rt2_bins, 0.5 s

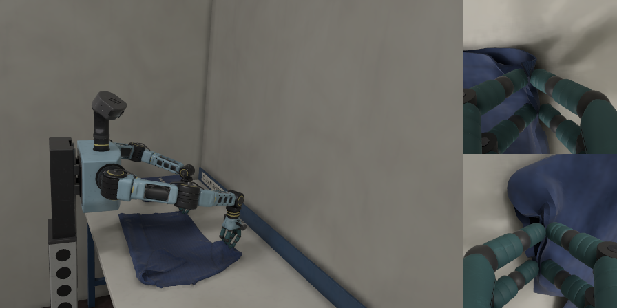R 596 -200 847, 0 0 -100, -96 -29 0, 0, tips 18 -3 130, 19 13 131, -19 7 129, -19 -8 129. L 514 230 831, 0 0 -100, 100 -4 0, 0, tips 18 -1 130, 19 -16 130, -19 -10 132, -19 6 132. Base. Camera -143 -1716 1750, 41 87 -27, 91 -40 9

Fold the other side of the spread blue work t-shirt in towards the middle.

0 131 128 139 128 128 128 255 128 128 128 128 128 128 128 128 128 128 128 128 128 128 134 128 128 128 255 128 128 128 128 128 128 128 128 128 128 128 128 128 128 128
